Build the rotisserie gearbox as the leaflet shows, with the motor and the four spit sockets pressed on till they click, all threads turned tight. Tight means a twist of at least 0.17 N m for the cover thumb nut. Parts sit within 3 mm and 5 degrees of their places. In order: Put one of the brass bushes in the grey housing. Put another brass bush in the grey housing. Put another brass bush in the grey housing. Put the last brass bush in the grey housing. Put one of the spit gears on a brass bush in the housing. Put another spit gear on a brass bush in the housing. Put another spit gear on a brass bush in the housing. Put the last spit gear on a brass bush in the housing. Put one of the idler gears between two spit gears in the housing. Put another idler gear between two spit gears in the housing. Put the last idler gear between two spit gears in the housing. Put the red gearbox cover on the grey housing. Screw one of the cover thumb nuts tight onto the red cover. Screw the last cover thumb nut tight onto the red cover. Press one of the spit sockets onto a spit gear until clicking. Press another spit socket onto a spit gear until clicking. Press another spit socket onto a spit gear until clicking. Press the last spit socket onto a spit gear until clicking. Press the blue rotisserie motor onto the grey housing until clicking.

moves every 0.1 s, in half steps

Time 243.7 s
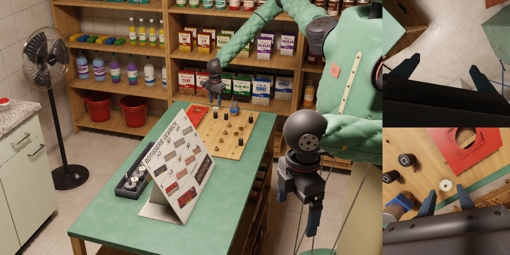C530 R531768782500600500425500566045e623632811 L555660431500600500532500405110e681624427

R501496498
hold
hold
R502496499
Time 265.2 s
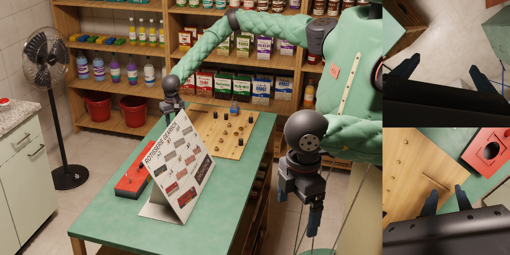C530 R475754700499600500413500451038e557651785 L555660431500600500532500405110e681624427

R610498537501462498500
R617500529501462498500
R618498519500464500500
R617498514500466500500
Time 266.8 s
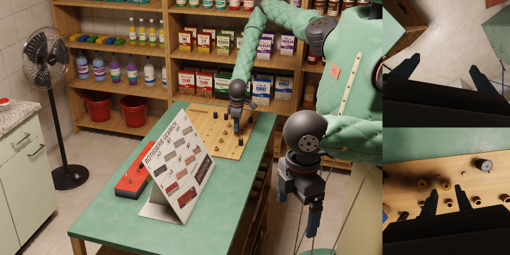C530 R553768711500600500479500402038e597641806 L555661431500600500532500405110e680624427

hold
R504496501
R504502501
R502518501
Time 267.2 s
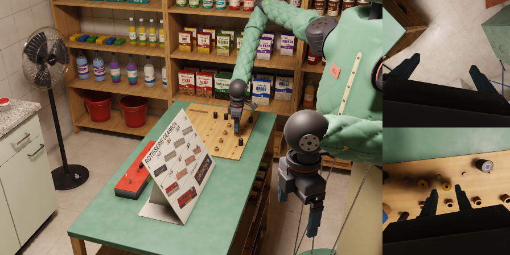C530 R553768711500600500479500402038e597641806 L555660431500600500532500405110e681624427

R500534500
R500538500
R501532502
R503516503
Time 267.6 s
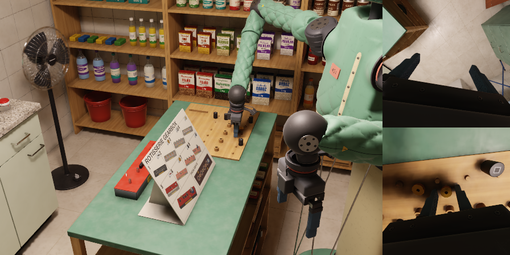C530 R553776711500600500479500402038e592644804 L555661431501600500532500405110e680624427

hold
hold
R502496501500500500462
hold
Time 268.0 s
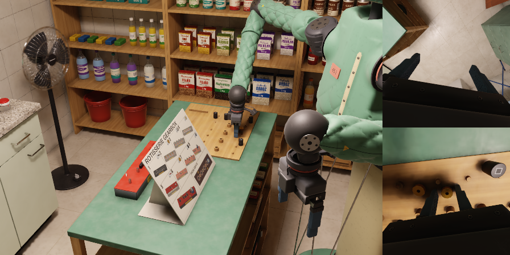C530 R553776712500600500479500402038e592644804 L555660431500600500532500405110e681624427

hold
hold
hold
hold
hold
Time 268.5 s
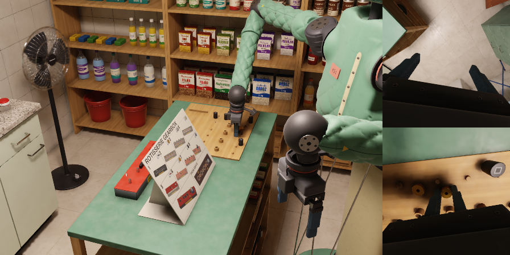C530 R553776711500600500479500402024e592644804 L555661431500600500532500405110e681624427

R502474501
R500448500
R490420499500498500500
R474406496500496500500
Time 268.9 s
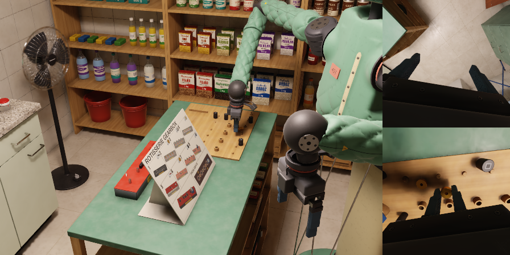C530 R552767711500600500479500402024e597641806 L555661431500600500532500405110e681624427

R450406493500492500500
R425422492500490500500
R405446490500488500500
R391466488500486500500
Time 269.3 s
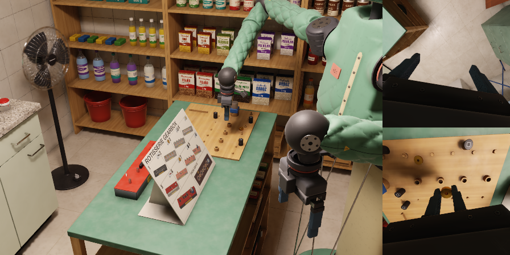C530 R541751710500600500484500401024e598640806 L556660431500600500532500405110e680624427

R387484487500484500500
R387494487499484502500
R389496487501484502500
R393496487501486502500e415520462
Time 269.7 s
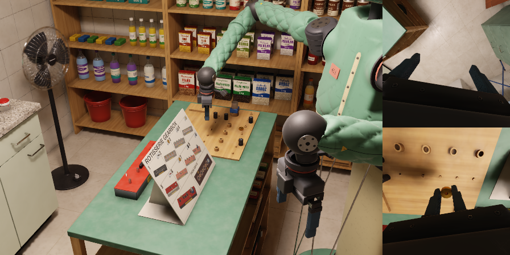C530 R514749707500600500497500400024e584645800 L555661431501600500532500405110e681624427

R392496484500484500500e413518457
R389496479499484502500e412518453
R392500471499484502500e411522448
R392496463501484502500e410520444
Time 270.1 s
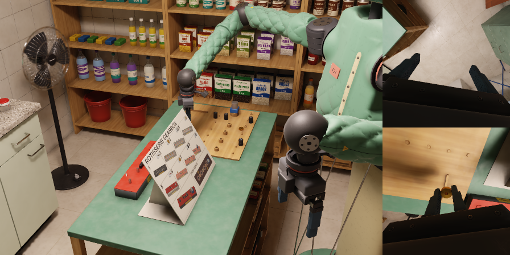C530 R494749703500600500507500400024e568648792 L555661431500600500532500405110e681624427

R397496454500482500500e406518436
R402496445500482500500e406520430
R407496434499482502500e406520424
R414498426501482502500e406516417
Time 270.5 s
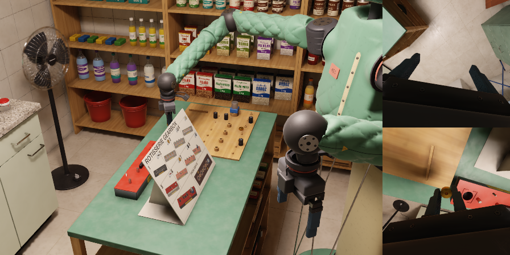C530 R470749691501600500521500402024e550651780 L555661431500600500532500405110e681624427

R422496420501482502500
R428496413499484502500
R437498410500484500500
R442498403500484500500
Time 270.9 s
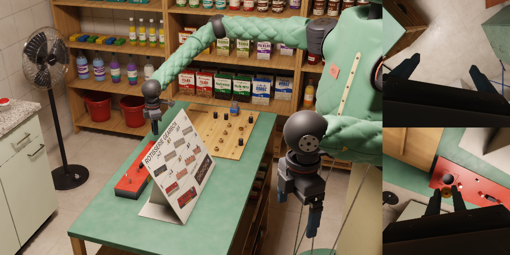C530 R454749673501600500533500405024e535654764 L555661431500600500532500405110e681624427

R447496398499484502500
R453496400499484502500
R453496398499484502500
R453496400499484502500e439512392
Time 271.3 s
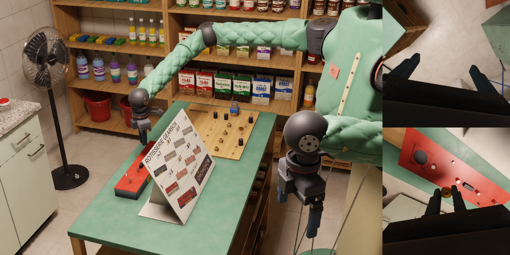C530 R443749652500600500543500410024e522657745 L555661431500600500532500405110e682624427

R452498398499484502500e441512384
R452500398500486500500
R454508403500486500500
R459514414499486502500
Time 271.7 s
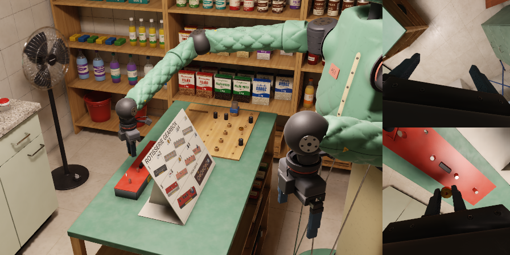C530 R434749633501600500552500414024e512659725 L555661431500600500532500405110e682624427

R469520436499490502500
R482522463499494502500
R493514488
hold
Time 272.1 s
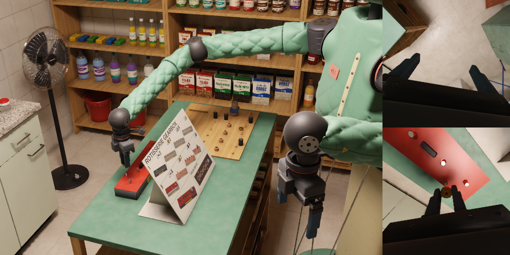C530 R428754621500600500557500418024e509662713 L555661431500600500532500405110e682624427

hold
hold
R502514501
R502532501
